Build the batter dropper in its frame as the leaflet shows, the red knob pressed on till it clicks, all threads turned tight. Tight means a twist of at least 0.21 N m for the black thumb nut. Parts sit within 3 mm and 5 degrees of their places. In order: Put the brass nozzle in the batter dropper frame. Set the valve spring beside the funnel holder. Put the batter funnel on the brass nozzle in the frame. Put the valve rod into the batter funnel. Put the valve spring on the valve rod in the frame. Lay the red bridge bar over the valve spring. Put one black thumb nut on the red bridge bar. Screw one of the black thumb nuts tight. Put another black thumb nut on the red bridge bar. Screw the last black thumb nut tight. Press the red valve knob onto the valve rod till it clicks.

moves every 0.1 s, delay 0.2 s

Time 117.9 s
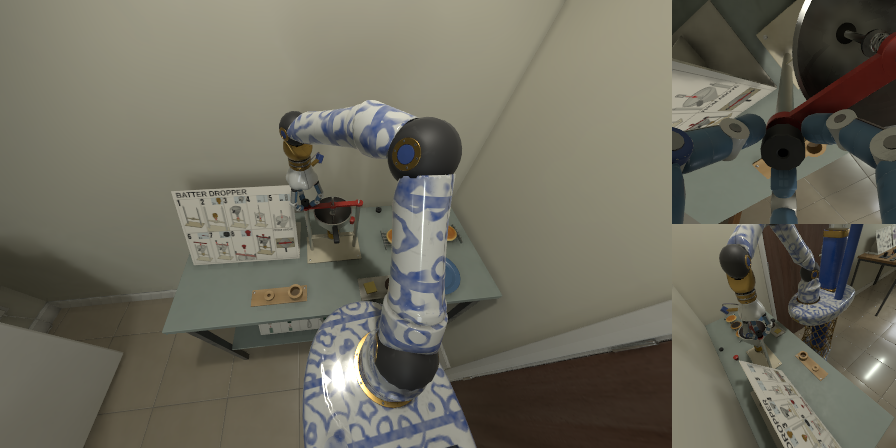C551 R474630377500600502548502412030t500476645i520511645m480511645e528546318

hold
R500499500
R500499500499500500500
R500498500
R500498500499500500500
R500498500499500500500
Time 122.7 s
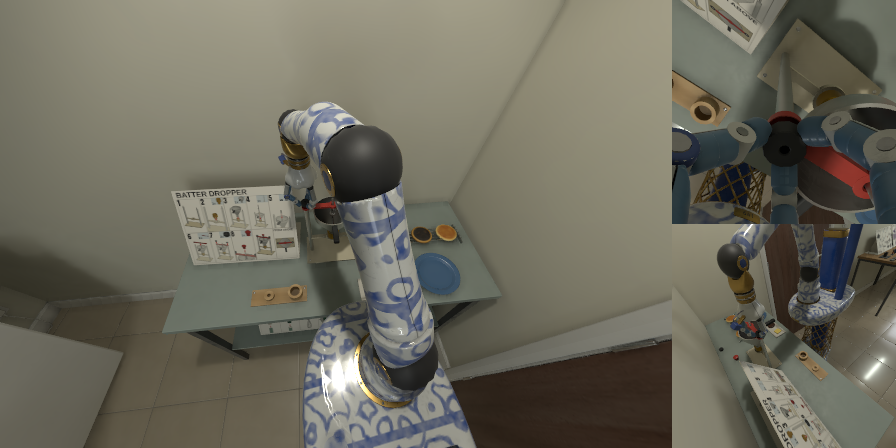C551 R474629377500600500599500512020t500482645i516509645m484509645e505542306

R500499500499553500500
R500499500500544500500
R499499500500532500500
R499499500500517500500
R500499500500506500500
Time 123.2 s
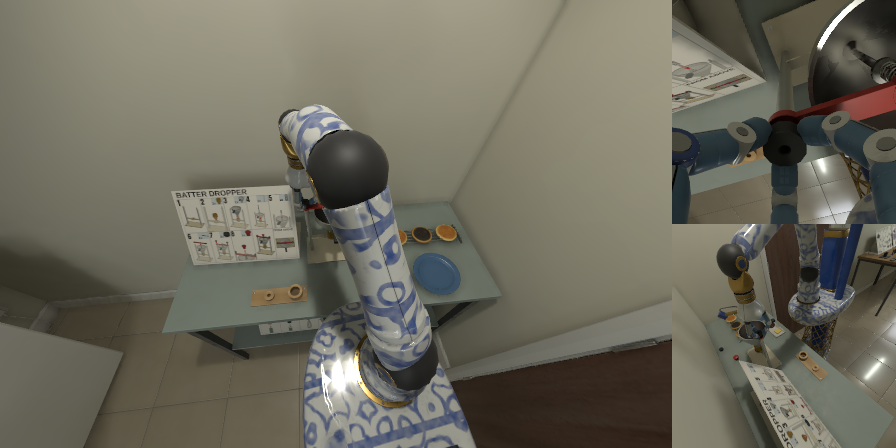C551 R474629377500600500566500425020t500482645i516509645m485509645e501542304

hold
Rt500527484i467480473m531480474
Rt500519490i476486484m522485485
Rt500507497i491495496m508495496
Rt500499500i500500501m500501500
Ri501500500m500501500
Rt500499499i501500499m499500499
Rt500498499i501500499m499500499
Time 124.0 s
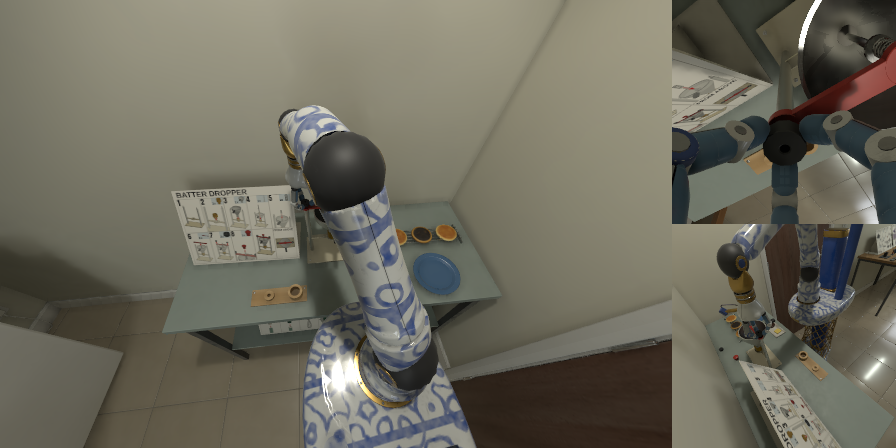C551 R474629377500600500554500416024t500480645i518510646m483511645e500542304

Rt500494500i504503500m495503500
Rt500492501i507504500m492504501
Ri506504501
R500500500t500496501m496502501
R500500500500498500500
R500500500500486500500
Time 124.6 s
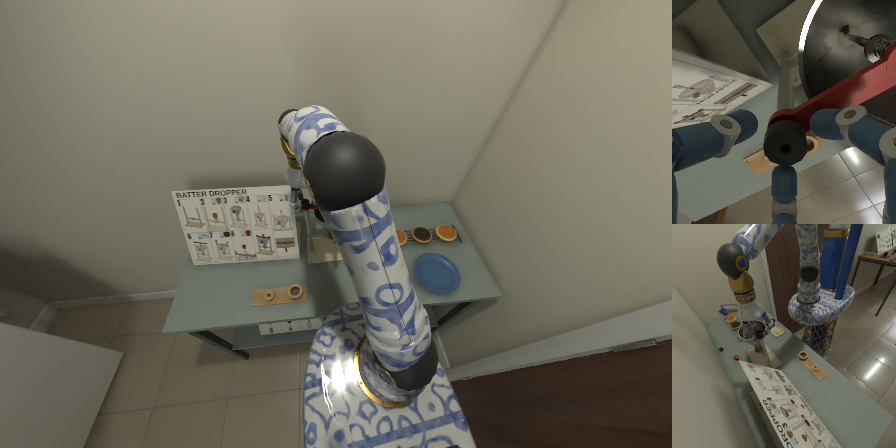C551 R474629377500600500554500416041t500472646i525514646m476514646e500542304

R500500500500472500500
R501499500501459500500
R500499500501450500500
R500500500500447500500
R500500500500445500500
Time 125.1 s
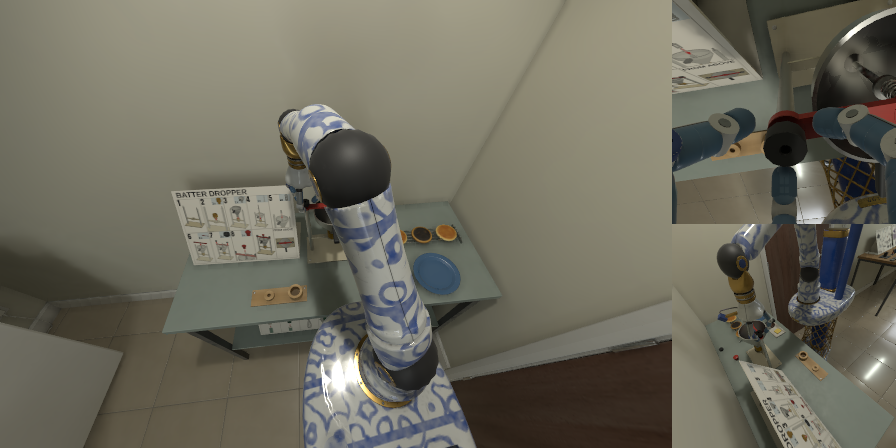C551 R474629377500600500587500450043t500471646i525515646m475515646e502542304

R500500500501445500500
R501499500501445500500
R501499500500445501500
R500500500500445501500
R500500500501444500500
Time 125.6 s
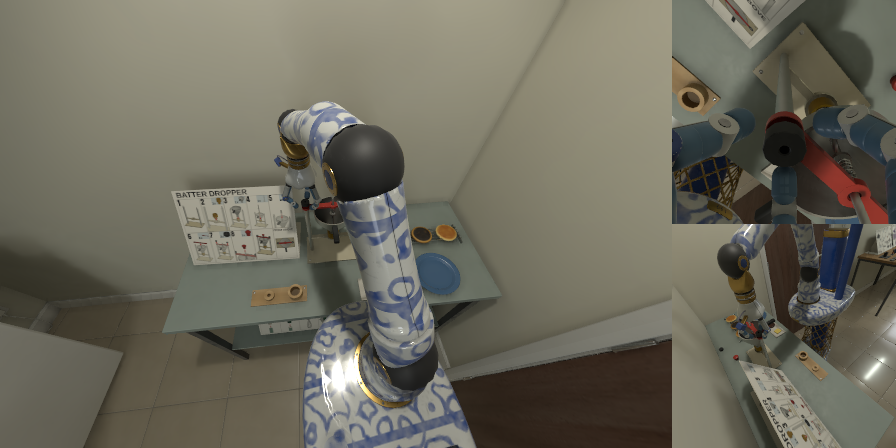C551 R474629377500600500588500548043t500471646i525515646m475515646e506542306

R500499500501445500500
R500499500500445500500
R500500500500445500500
R500500500501445500500
R500500500501445500500
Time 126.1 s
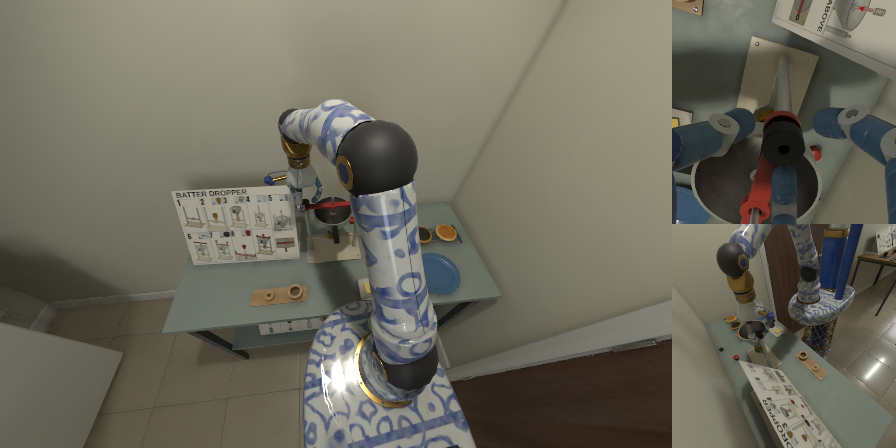C551 R474629377500600500503500600043t500471646i525515646m475515646e510542308

R501499500500446500500
R500500500500445500500
R500500500501445500500
R500500499501445500500
R500499499500445500500
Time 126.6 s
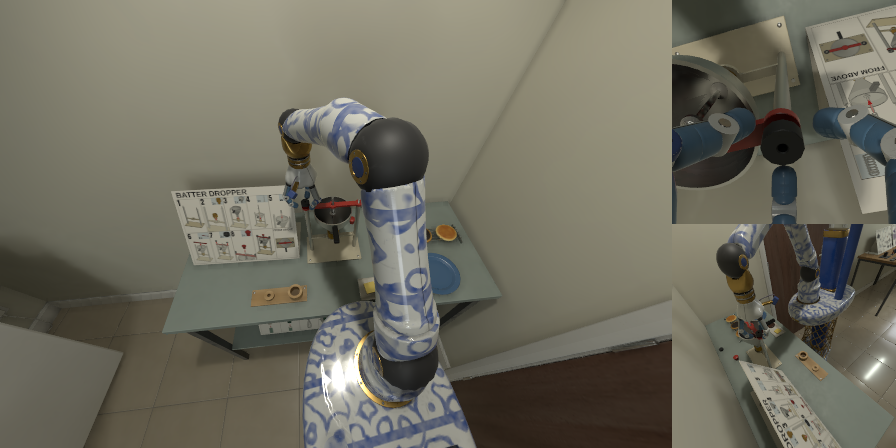C551 R474629377500600500416500554043t500471646i525515646m475515646e514542310

R500500500500445500500
R500500500501445500500
R501500500501445500500
R500499500501445500500e512504507
R500499500500446501500
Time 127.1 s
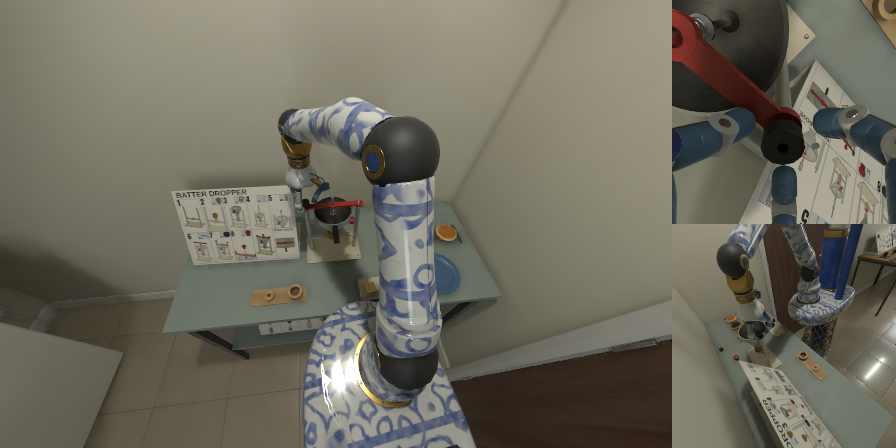C551 R474629377500600500411500455043t500471646i525515646m475515646e518543313

R500500500500454500500
R500500500501465500500
R500500500501480500500
hold
hold
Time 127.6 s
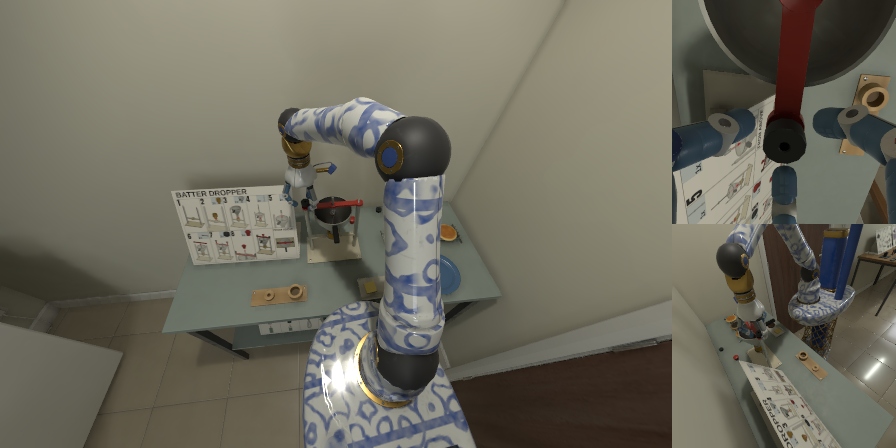C551 R474628377500600500472500404043t500471646i525515646m475515646e523544316

hold
Rt500505500i496497500m504497500
R500500500500501500500t500510500i491494500m509495500
Rt500511500i490494500m509494500
Rt500507498i489494496m510494496
Rt500518491i477487485m523487486
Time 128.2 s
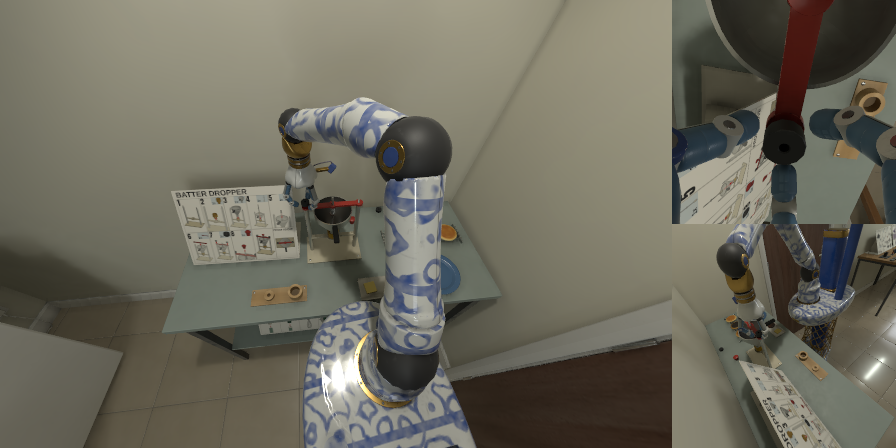C551 R474628377500600500474500404034t500476646i522513647m478513646e523544316

R500499499500502500500t500528482i465480472m534481473
R500499500500513500500t500524486i471483478m529484479
R500498500499526500500t500521489i474485482m525486483
R500498499499540500500t500520489
R500498499499550500500t500522488i472485480m526484481
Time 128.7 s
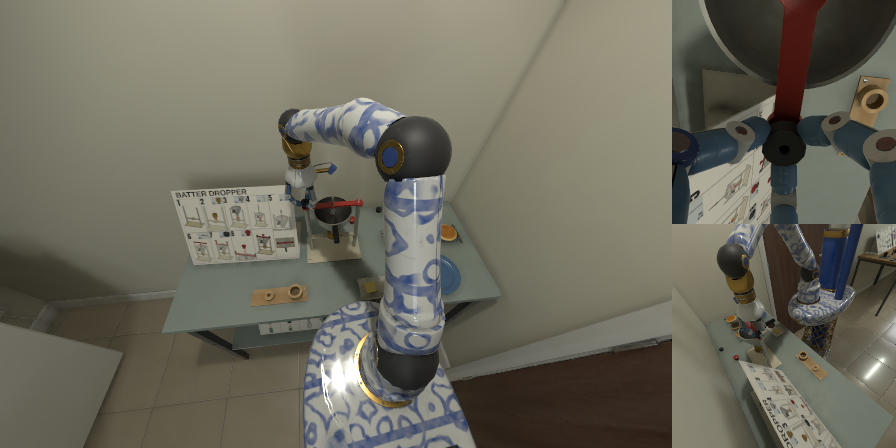C551 R474629377500600500466500406020t500482645i516509645m485509645e523544316

R500498499500554500500t500525485i468483476m529482477
R500499499500555500500t500528483i465481472m533480473
R500498499499555500500t500529481i464480470m534479471
R500498499499556500500
R500498499499555500500
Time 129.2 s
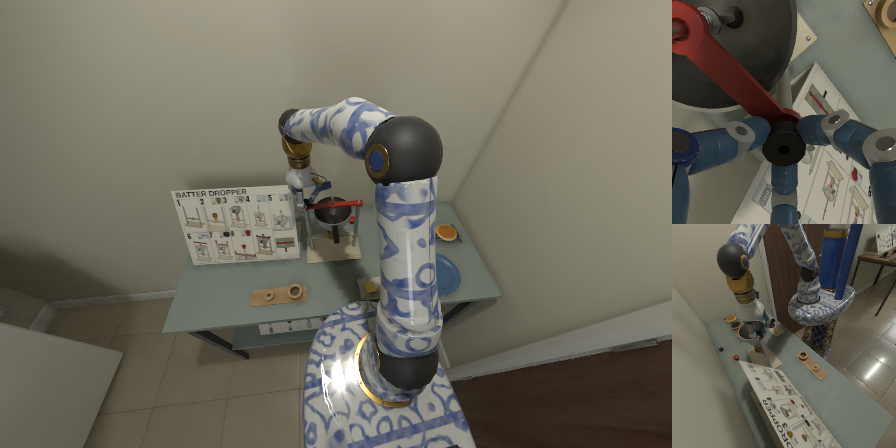C551 R474629377500600500405500468020t500482645i516509645m485509645e519543313

R500498499499555500500
R500498499499555500500
R500498499499555500500
R499498499499555500500
R499498499500556500500
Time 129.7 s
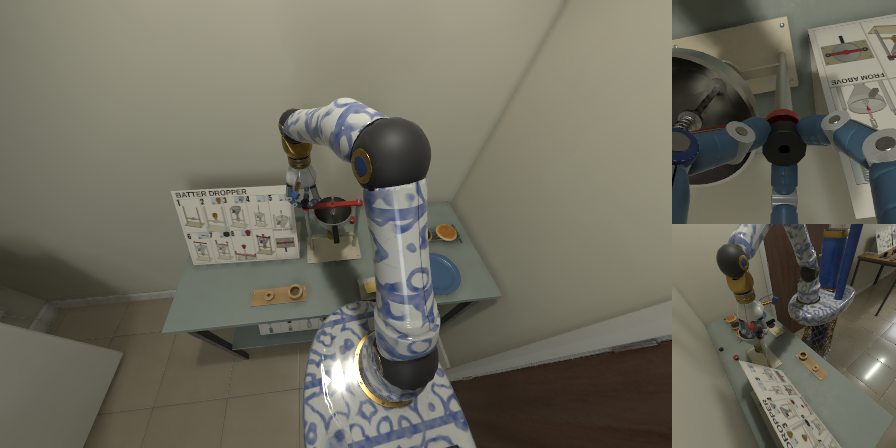C551 R474629377500600500424500565020t500482645i516509645m485509645e514542310

R499498499500556500500
R500498499499556500500
R500498500499555500500
R499498500500555500500
R499498499500555500500
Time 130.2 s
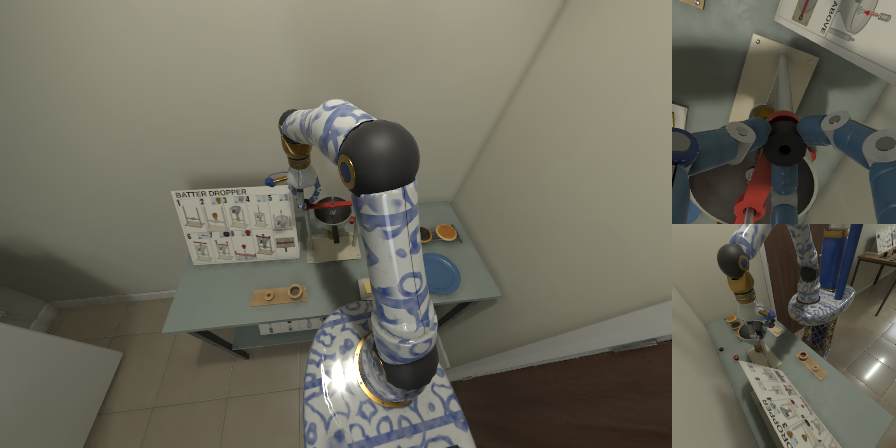C551 R474629376500600500517500599020t500482645i516509645m485509645e510541308

R500498500499555500500
R500498500499556500500
R500498500500555500500
R500498500500554500500
R500498500500555500500
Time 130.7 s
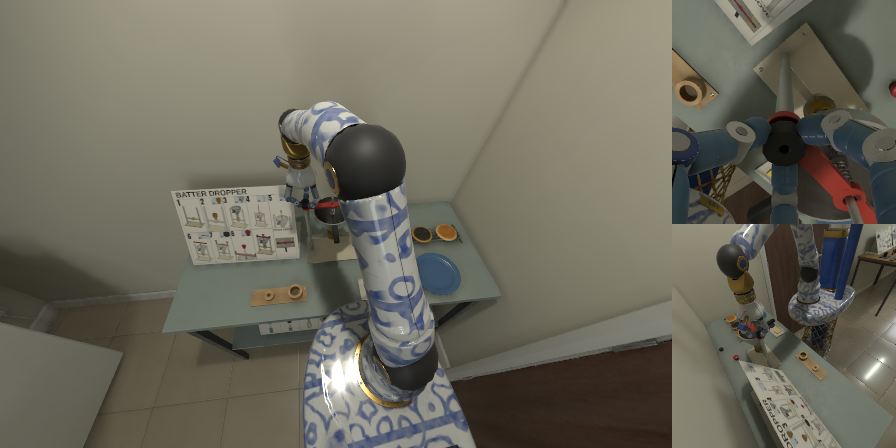C551 R474629376500600499594500535020t500482645i516509645m485509645e506542306

R500498500500556500500
R500498500500554500500
R500498500500545500500
R500498500500535500500
R500498500500520500500m533478471
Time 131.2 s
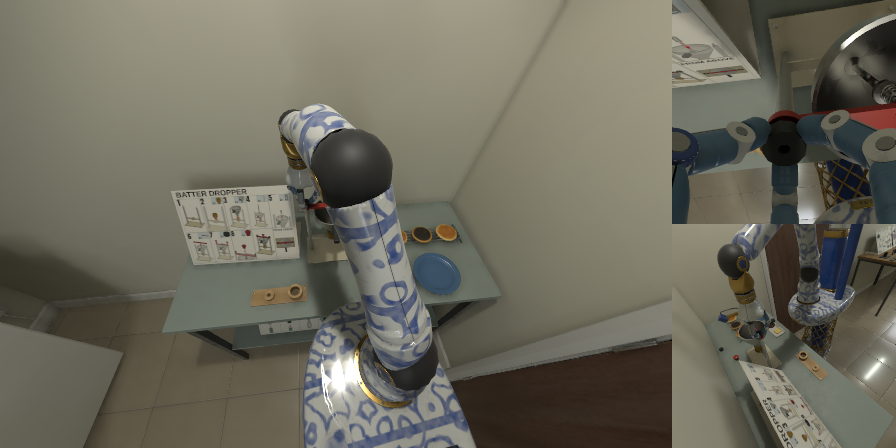C551 R474629376500600500579500439020t500482645i516509645m485509645e502542304

hold
R500498500500501500500t500524486i468484476m528480478
Rt500520489i473486482m523483483
hold
Rt500515492i479489487m519487488
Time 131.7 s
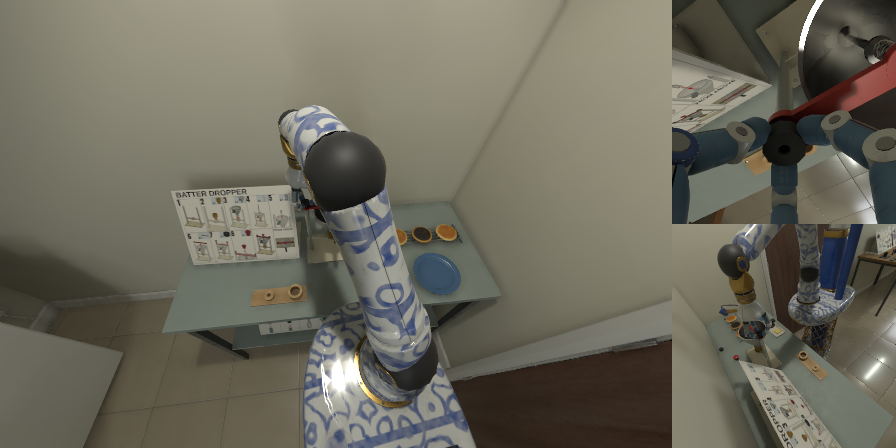C551 R474629376500600500554500416020t500482645i516509645m485509645e500542303

Rt500506498i492496497m507495497
Rt500499500i501500500m500501500
Ri501500500m499500500
Rt500499499i501501499m499500499
Rt500498499i501501499m499500499
Rt500494500i505503500m495503500
Rt500492501i507504501m492504501
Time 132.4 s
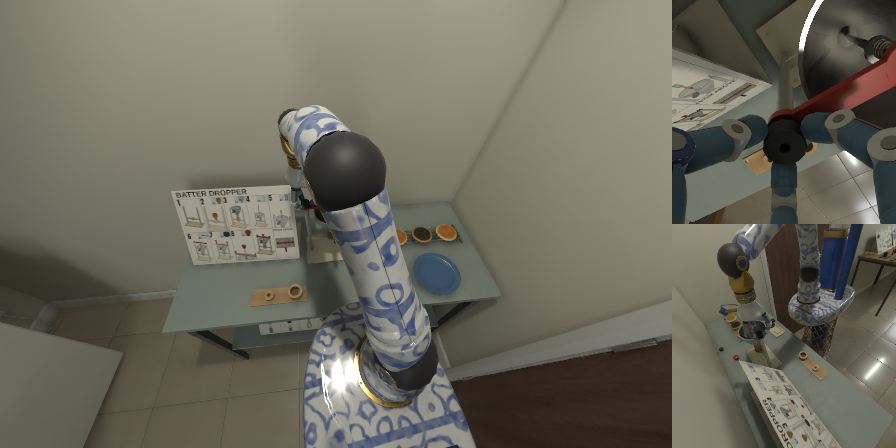C551 R474628377500600500554500416026t500479645i519511646m482510645e500542303

hold
Rt500497501m496502501
R500500499500497500500
R500500499500485500500t500499501
R501500500500471500500
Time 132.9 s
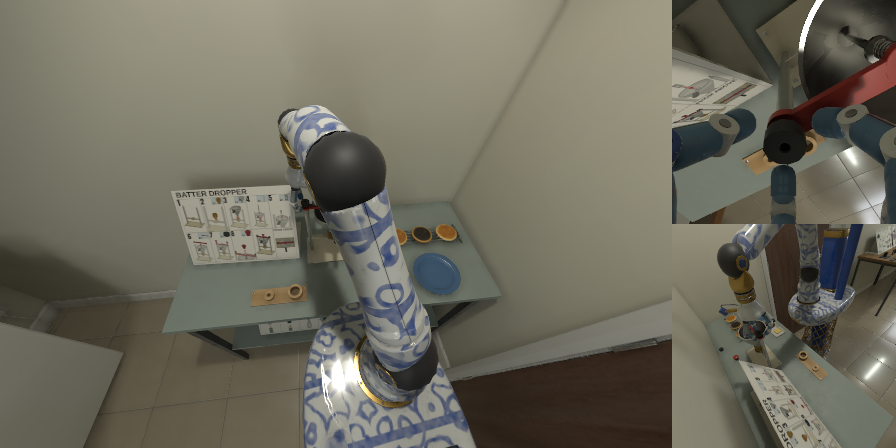C551 R474628377500600500555500416042t500471646i526515646m475514646e500542303

R501500501500458500500m500501500
R500500500500450500500
R500499500501446500500
R501499500501444501500
R501499500500445501500
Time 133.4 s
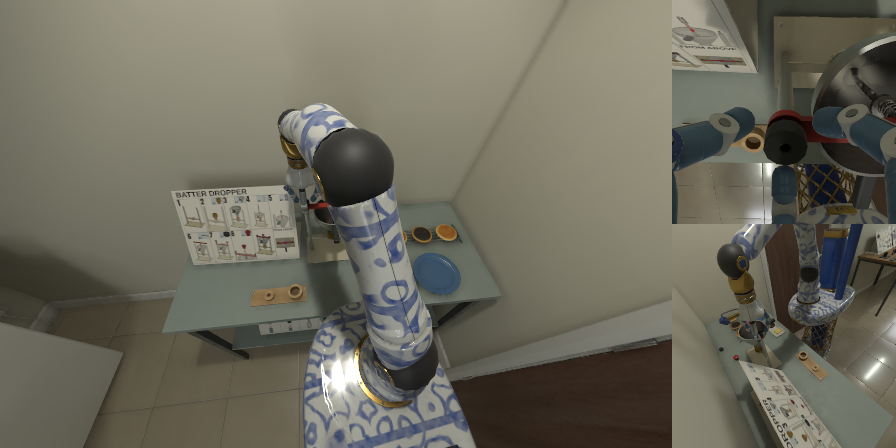C551 R474629376501600500596499471043t500470647i526515647m474515647e503542305

R500500500500445500500
R499500500501445500500
R500500500501445500500
R501500500501445500500
R500500500500445500500
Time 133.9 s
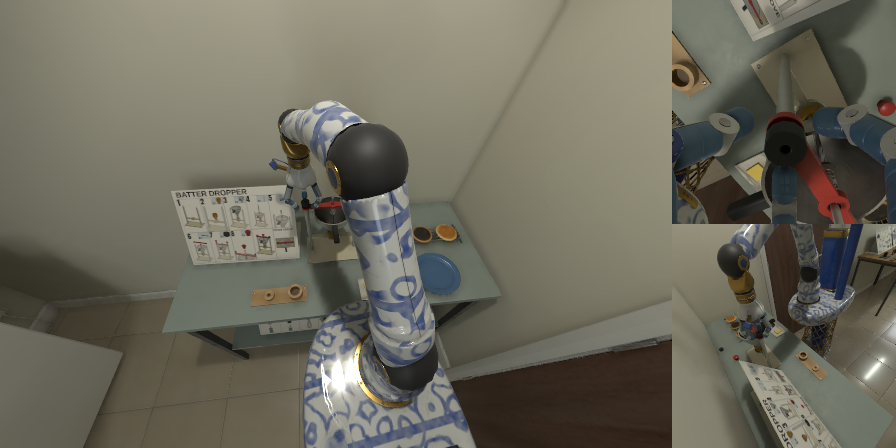C551 R474628376500600500574500567043t500470647i526515647m474515647e507541306

R500499500500445500500
R500500500500445500500
R500500500501445500500
R500500500501445500500
R500499500500445500500
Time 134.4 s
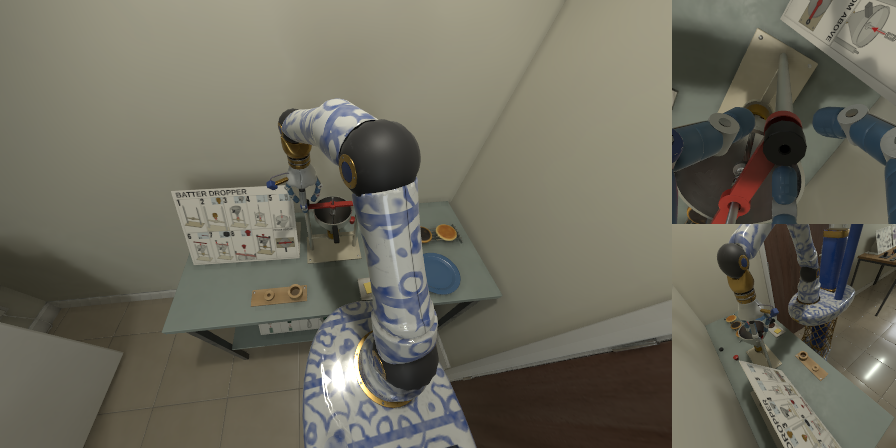C551 R474629376500600500480500598043t500470647i526515647m474515647e511541309

R500500500500445500500
R500500501500444500500
R501500500501445500500
R500500500501446500500
R500499500500445500500
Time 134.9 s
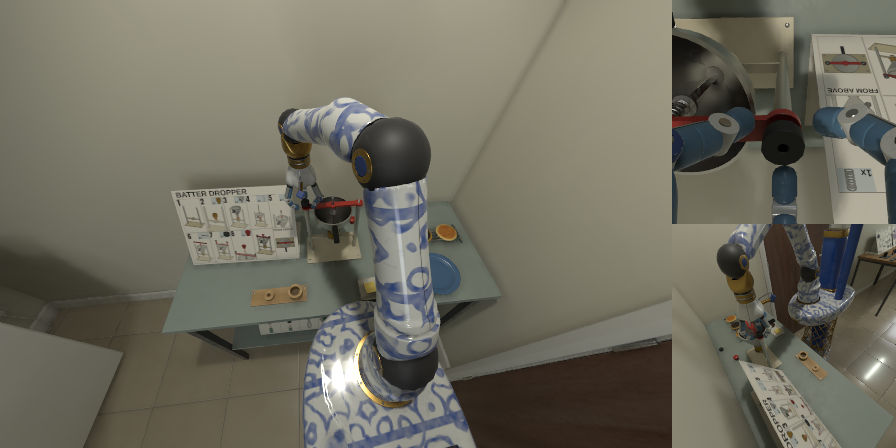C551 R474629377500600500405500532043t500470647i526515647m474515647e515542311

R500499500500445500500
R500500500501445501500e512502507
R500500499501445501500
R501500500501447500500
R500500500501453500500
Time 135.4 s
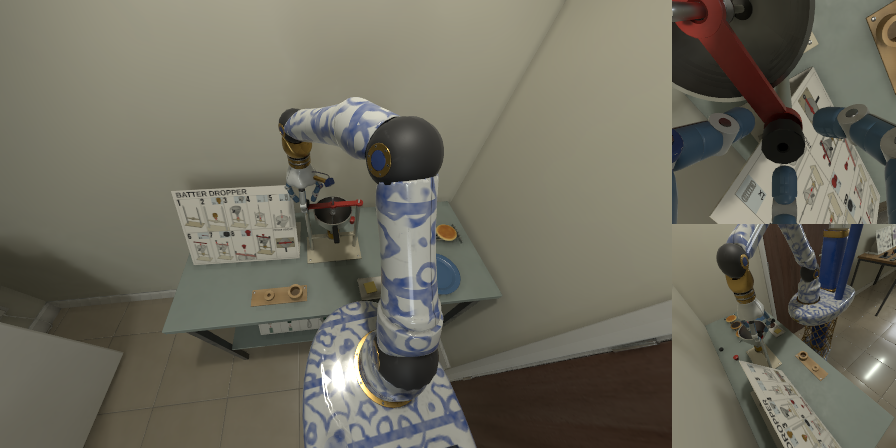C551 R474629377500600500423500436043t500470647i526515647m474515647e520543314

R500500500500463500500
R500500500500479500500
R500500500500493500500
hold
hold
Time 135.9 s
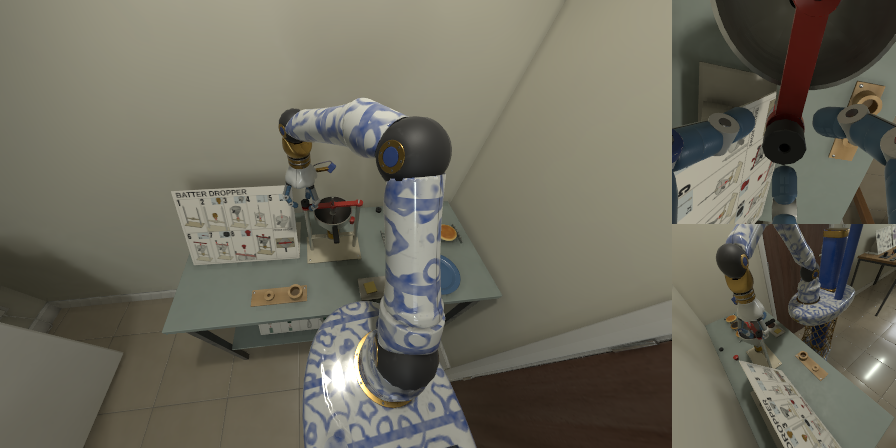C551 R474629377500600500478500402043t500470647i526515647m474515647e524544316

R500500500500501500500t500503500i498499500m502498500
Rt500509500i493496500m507496500
R500499500500501500500t500512500i490494500m510494500
Rt500509497i489494496m511494496
Rt500502500i499500500m501499500
R500500500500503500500t500505498i494497498m505497498
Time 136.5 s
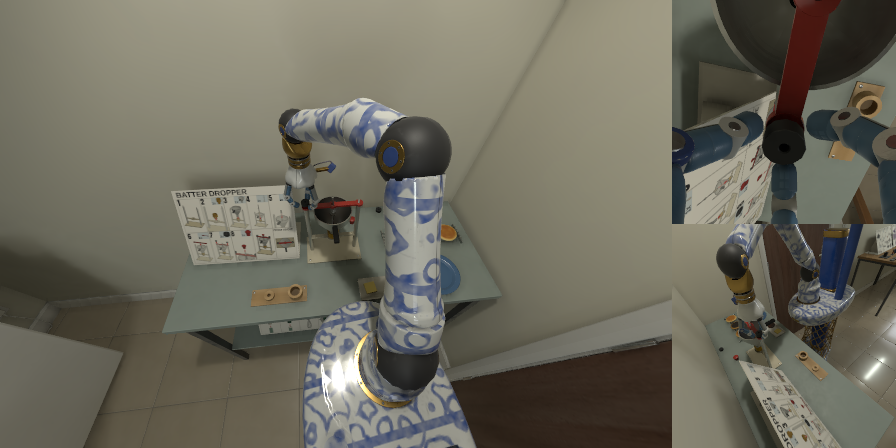C551 R474629377500600500478500403029t500478647i520511647m480512647e524544317

R500500500500515500500t500518492i479488489m520488489
R500500499500529500500t500529483i466481475m533481475
R500499499500542500500t500532479i462478468m537478468
R500499500499551500500t500531481i465480471m535479471
R500499500499554500500t500529482i466480473m534480473
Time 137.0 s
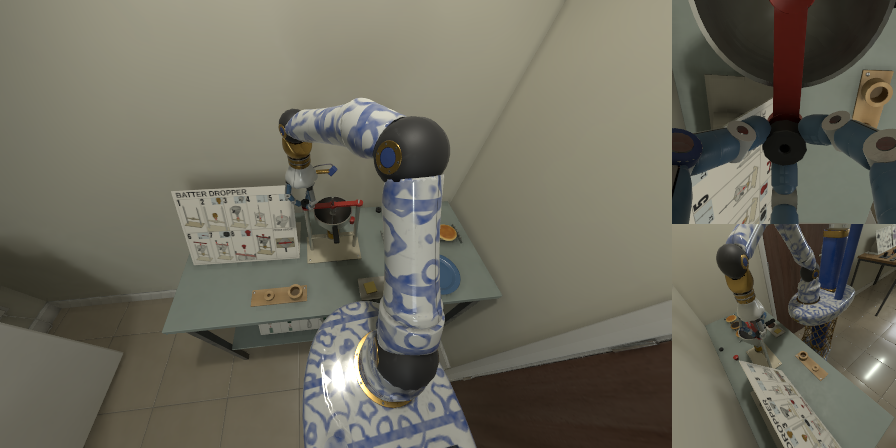C551 R474629377500600500456500410021t500482646i516509646m484509646e522544316

R500499500499555500500t500528483i467481474m533481474
R499499499499555500500i468481475m532481475
R499499500499556500500t500527484m532482476
R499499500499555500500i469482476
R499499500499555500500
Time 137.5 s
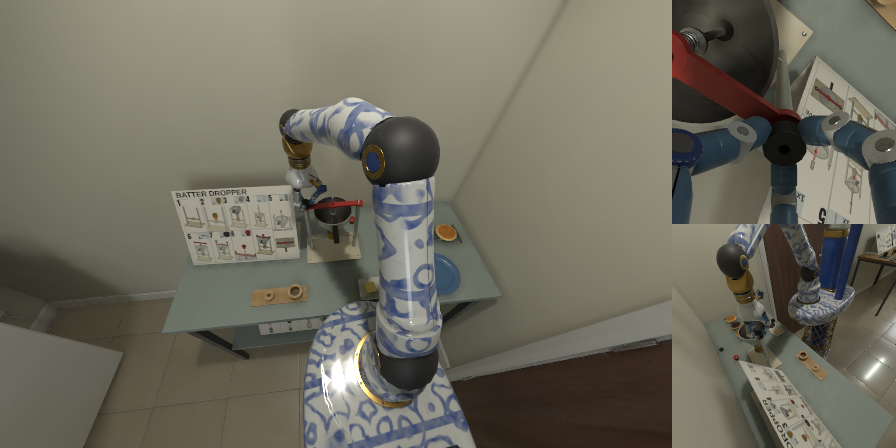C551 R474629377500600500401500487020t500482646i516509646m484509645e518543313

R499499500499556500500t500526485m531482477
R499499500500555500500
R499499500500555500500i469482477
R499499500499555500500i470482477
R500499500499555500500
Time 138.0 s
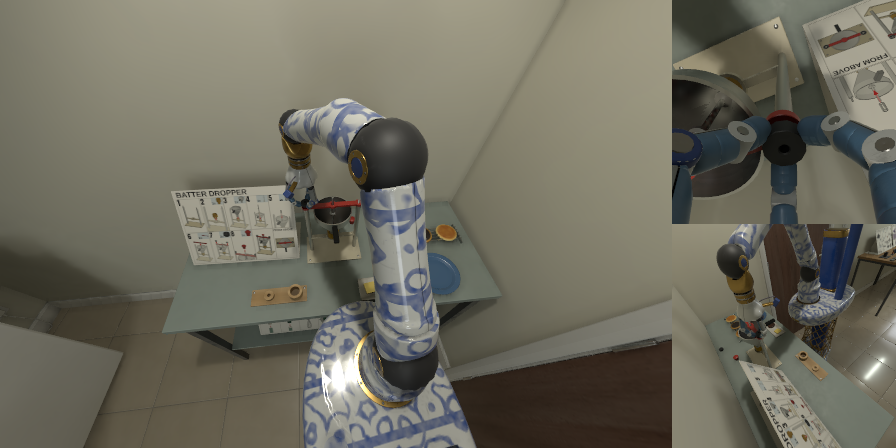C551 R474629377500600500438500579020t500482646i516509646m484509645e513542310

R500499500499556500500
R500499500500555500500
R500499500500555500500
R500499500499555500500
R500499500499555500500
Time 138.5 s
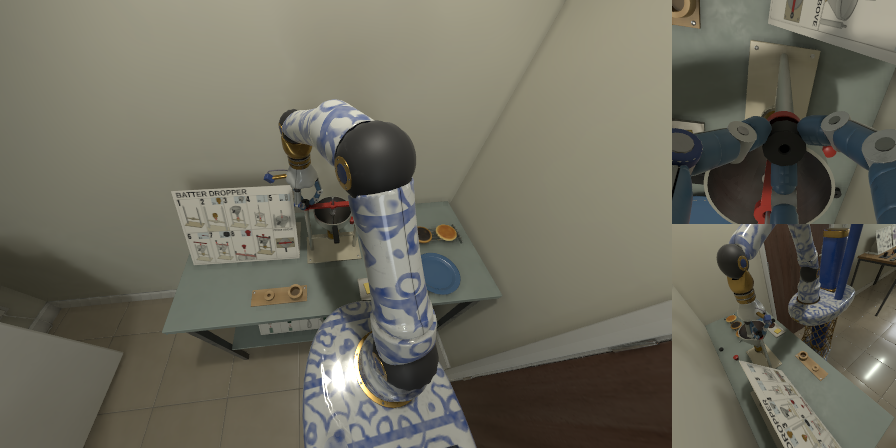C551 R474629377500600500536500593020t500482646i516509646m484509645e509541308

R500499500500555500500
R500499500500555500500
R500499500500555500500
R500499500499555500500
R500499500499556500500
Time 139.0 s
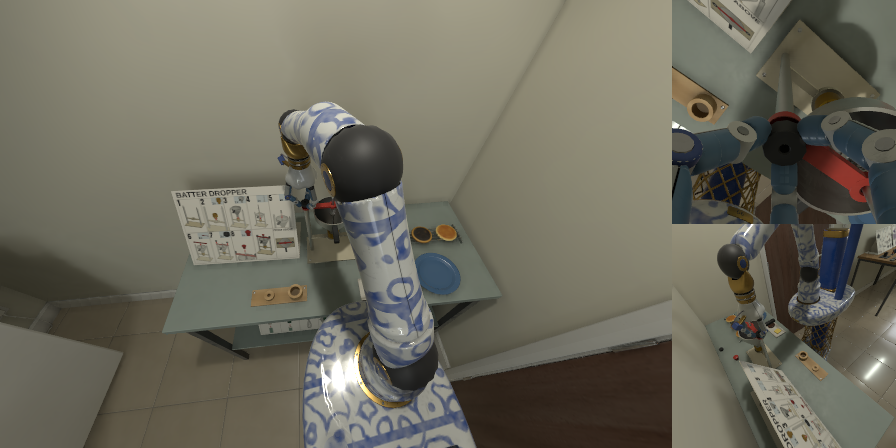C551 R474629377500600500599500516020t500482646i516509646m484509645e505542306

R500499500500554500500m530482478
R500499499500548500500
R500499499500538500500
R500499500500522500500
R500499500500507500500
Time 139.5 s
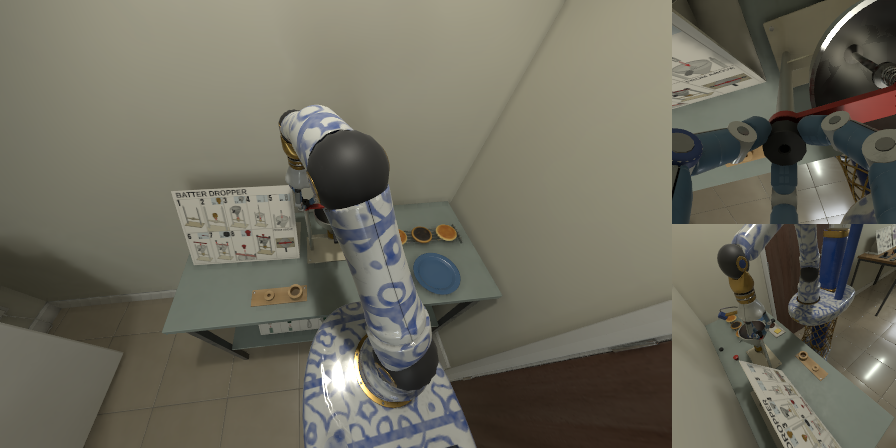C551 R474629377500600500568500427020t500482646i516509646m484509645e501542304

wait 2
Rt500514494i483490491m517490491
Rt500499500i499500500m501500500
Ri501500500m499500500
Rt500499499i501500499m499501499
Rt500499499i501500499m499501499
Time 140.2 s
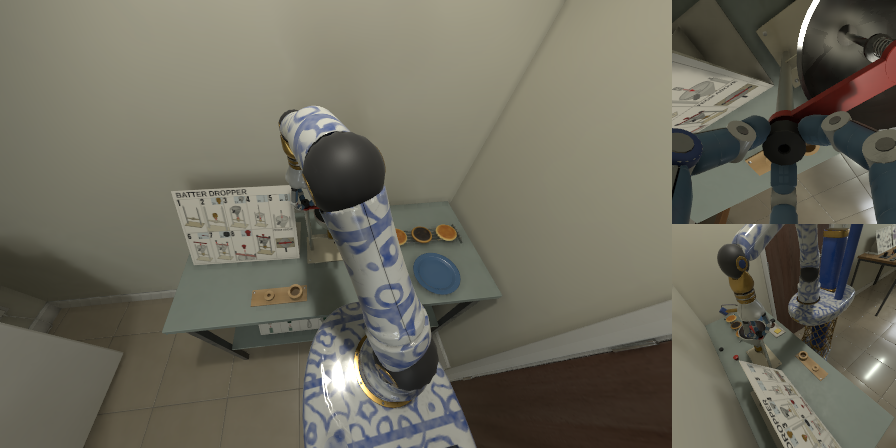C551 R474629377500600500552500415022t500481646i517510646m483509646e500542303

Rt500498500i501501500m498501500
Rt500491500i507504500m493504500
Rm493504501
Rt500494500
hold
R500500499500493500500
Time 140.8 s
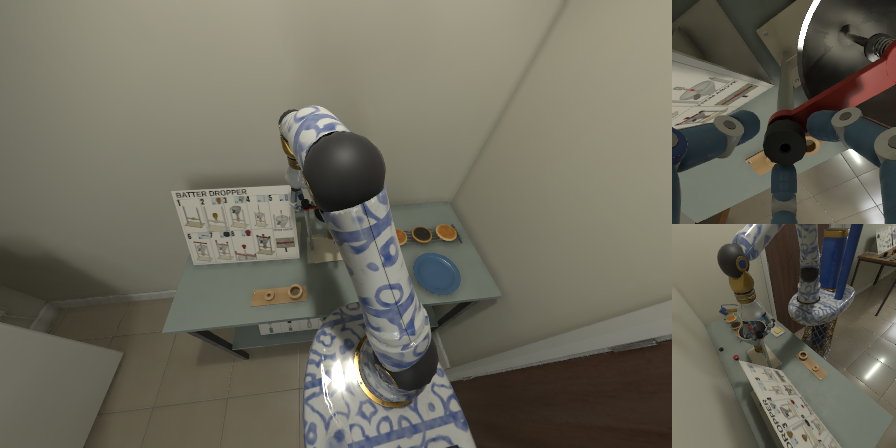C551 R474629377500600500553500415038t500472646i523514646m477513646e500542303

R500500499500480500500
R500500500500466500500
R501499501500454500500
R500499500501447500500
R500500500501445500500
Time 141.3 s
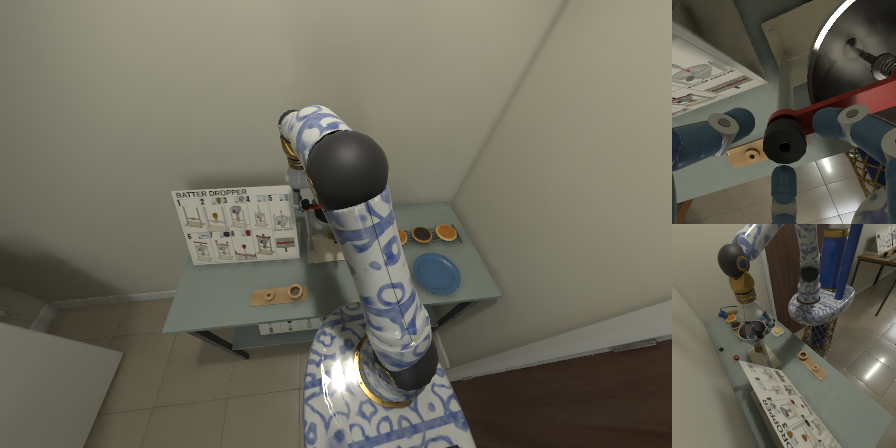C551 R474629376500600500574500433043t500470646i525515646m475515647e501542304

R501500500501445500500
R500500500500445500500
R500499500500444500500
R500499500501445500500
R500500500501446500500
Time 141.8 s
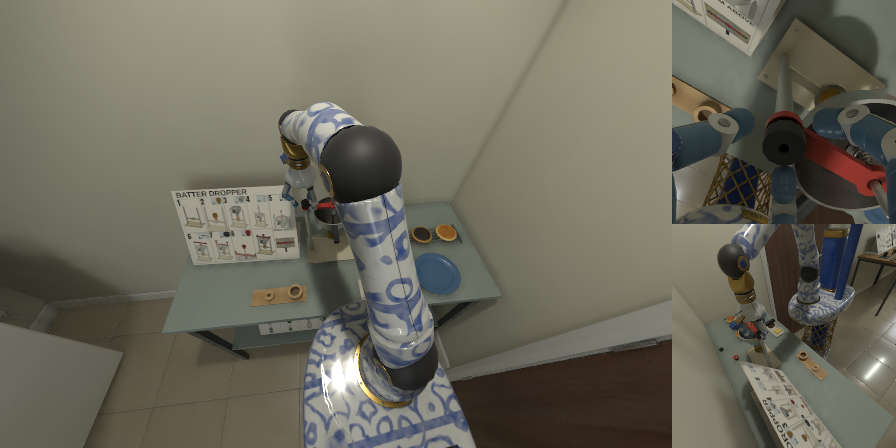C551 R474629376500600500596500527043t500470646i525515646m475515647e505542306

R500500500500445500500
R500500500500445500500
R500500500500445500500
R500500500500445501500
R500500500500445501500
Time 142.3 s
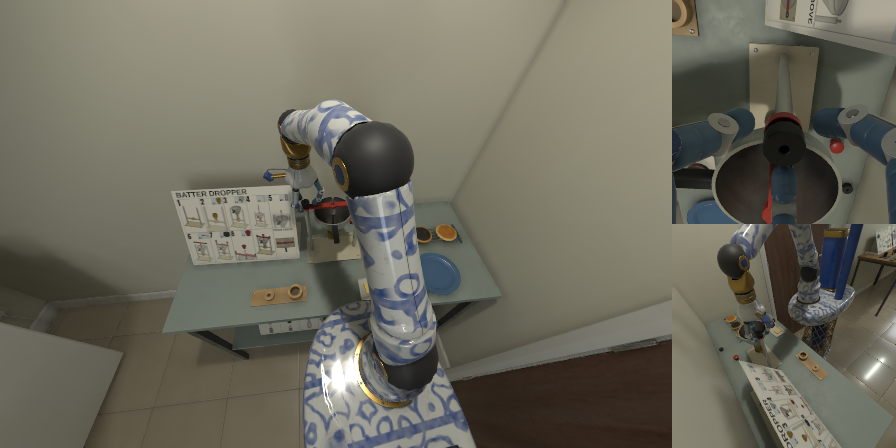C551 R474629376500600500525500597043t500470646i525515646m475515647e509541308

R501500500501445500500
R500499500501445500500
R500499500501445500500
R500500500501445500500
R500500500500445500500
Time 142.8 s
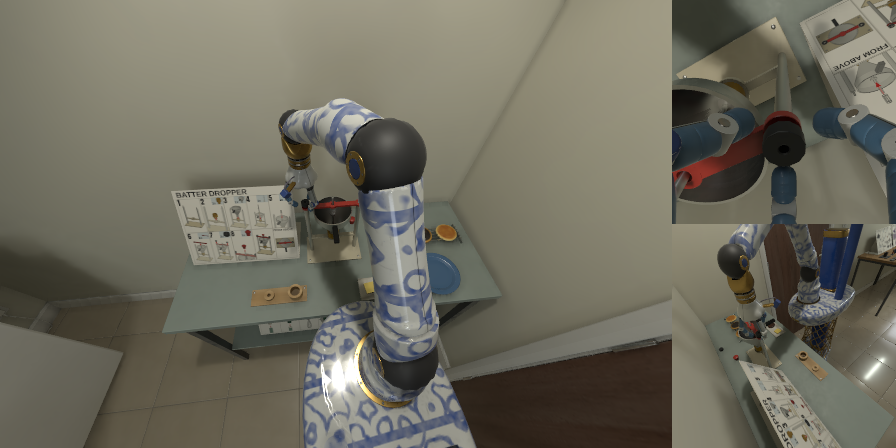C551 R474629377500600500430500571043t500470646i525515646m475515647e513542310

R500500500500446500500
R501500500501445500500e512502507
R501500500501445500500
R500499500501445500500
R499500500501445500500
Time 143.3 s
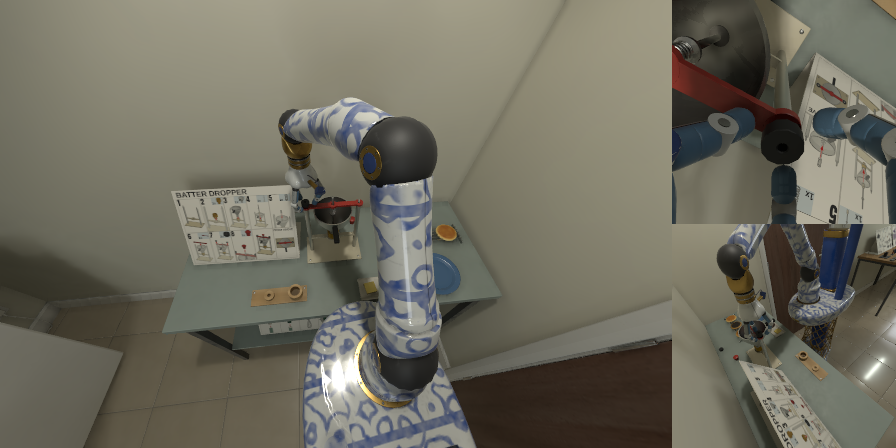C551 R474629377500600500403500476043t500470646i525515646m475515647e518543313

R500500500500450500500
R501500500500459500500
R500500500500473500500
R500500499500488500500
hold
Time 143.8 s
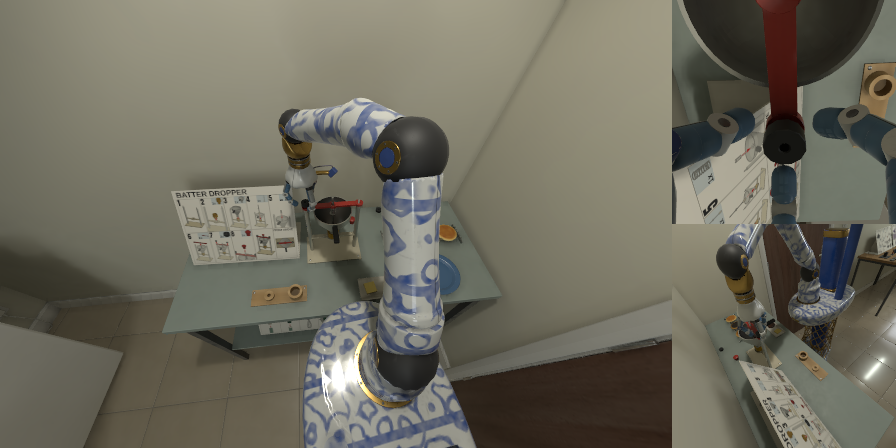C551 R474629377500600500462500408043t500470646i525515646m475515647e523544316

hold
hold
Rt500504500i496498500m505497500
R500500500500501500500t500510500i491495500m510494500
Rt500511501i491495501
Rt500503499i496497499m505497498
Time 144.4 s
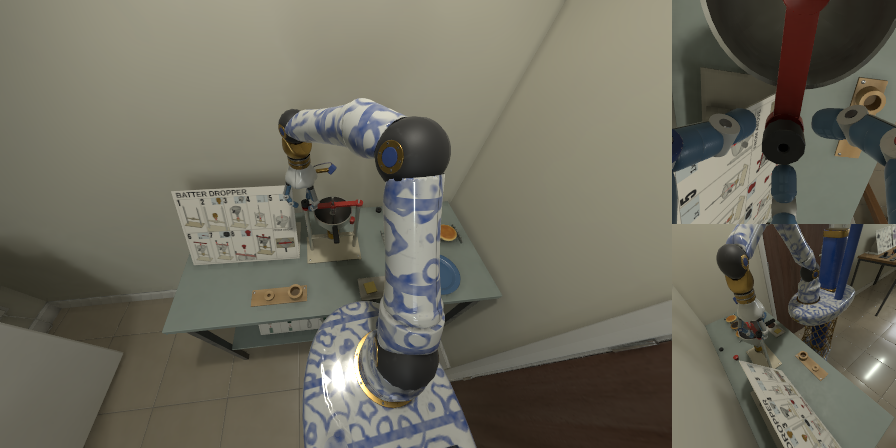C551 R474629377500600500472500404038t500473646i524514646m477513647e523544316

Rt500513494i482490491m518490490
R500499500500502500500t500524486i470483479m530482478
R500499500500513500500t500531481i464479470m537479469
R500499500500526500500t500530481i465479470m536479469
R500499500500540500500
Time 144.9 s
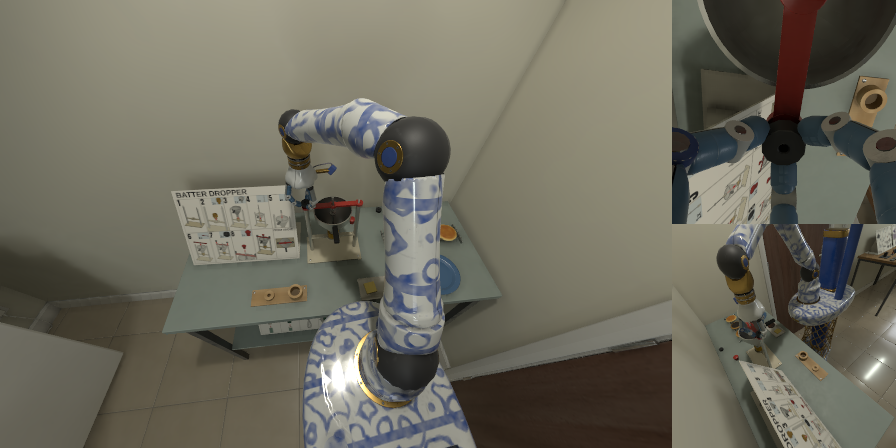C551 R474629377501600500467500405020t500481645i516509645m485509645e523544316

R500498500500550500500
R500498499499554500500i464481469
R501499499499555500500
R501499499499555500500
R500498499500556500500
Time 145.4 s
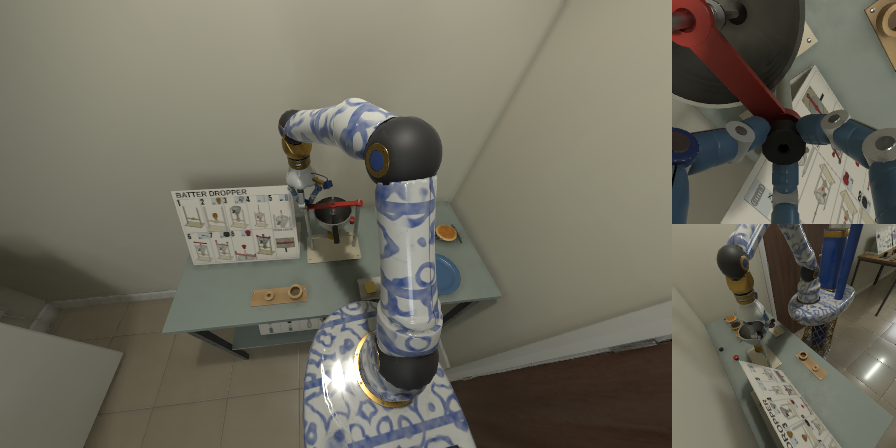C551 R474629377500600500408500460020t500482645i517508645m486509645e519543314

R500498499499556500500
R500499499499555500500
R500499499499556500500m534477469
R500498499499555500500
R499499499499555500500
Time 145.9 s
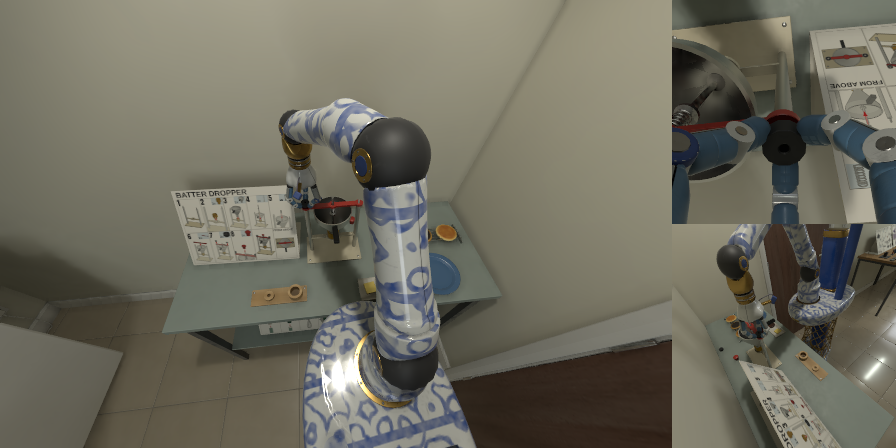C551 R474629377500600500419500559020t500482645i516509645m486509645e515542311

R499499499500555500500
R499498499500555500500
R499498499499555500500
R499499499499555500500
R499499499500554500500
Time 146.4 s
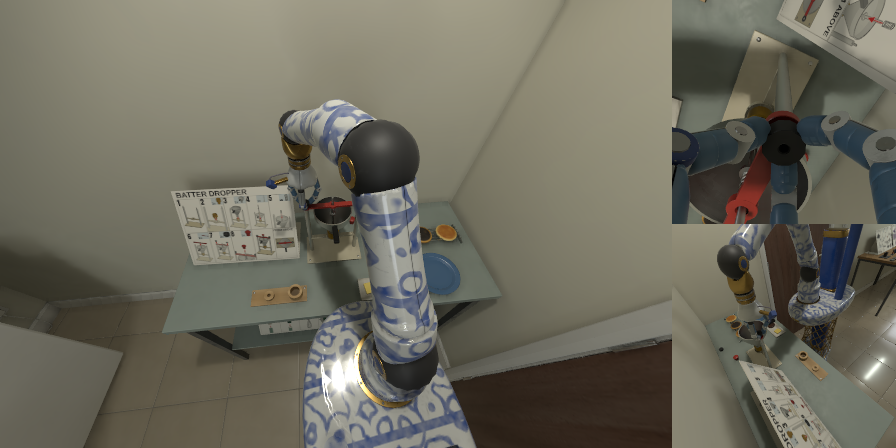C551 R474629377500600500510500600020t500482645i516509645m485509645e511542309

R499498499500554500500
R499498500500555500500
R499499500500555500500
R499499500500555500500
R499498500500555500500
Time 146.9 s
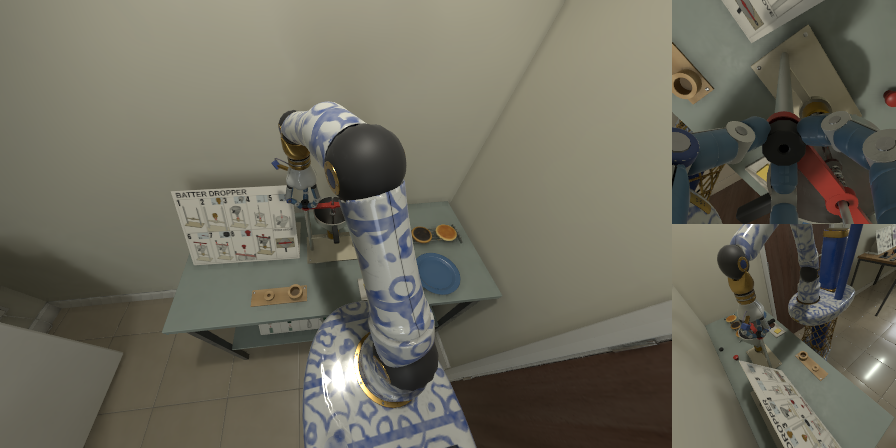C551 R474629376500600500590500543020t500482645i516509645m485509645e506542307

R499498500500555500500
R500499500500555501500
R500499500500554501500
R500498500499546500500
R500498500499534500500i464481470m534477470
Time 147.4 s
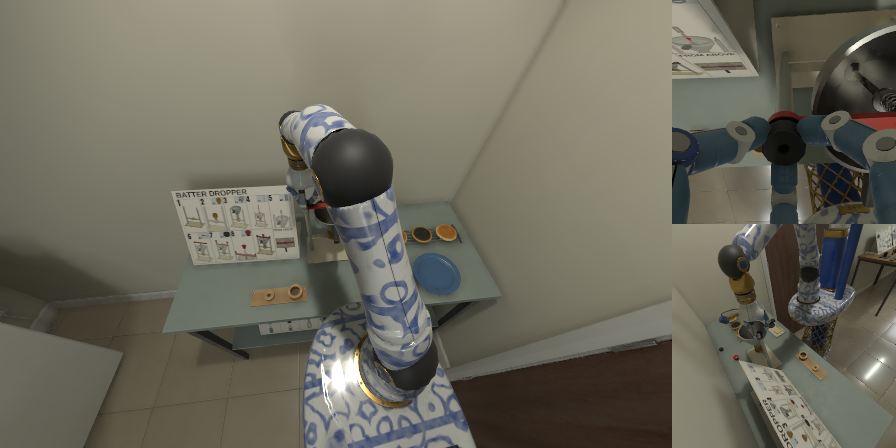C551 R474629376500600500583500444020t500481645i516509645m485509645e502542304

R500499500500520500500
hold
hold
R500498500
Rt500523487i471485479m528482479
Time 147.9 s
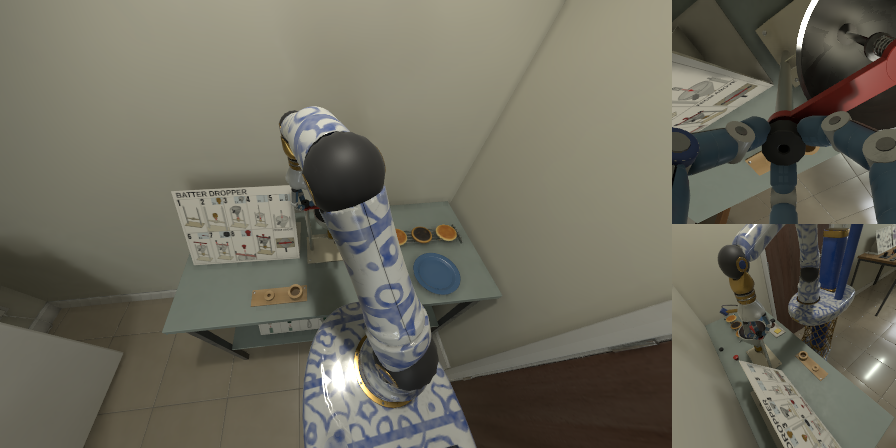C551 R474629376500600500552500415020t500482645i516509645m485508645e500542303

Rt500508497i489494495m510493495
Rt500499500i500500501m500500501
R500499500t500499500i501500500m499500500
Rt500499499i501501499m499500499
Rt500499499i501501499m499500499
Rt500494500i505503500m494503500
Rt500492501i507504500m491505500
